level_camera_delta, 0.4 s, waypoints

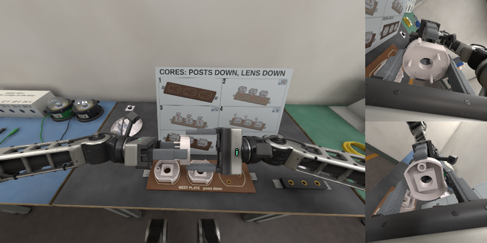R 20 271 164, -100 0 0, 0 -71 70, 77. L -1 270 165, 100 0 0, 0 -70 -71, 75. Base. Head 0 46. Camera 1217, 0 72 70, 100 0 0

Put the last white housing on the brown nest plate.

R491500500500500500500 L500500500500500500490
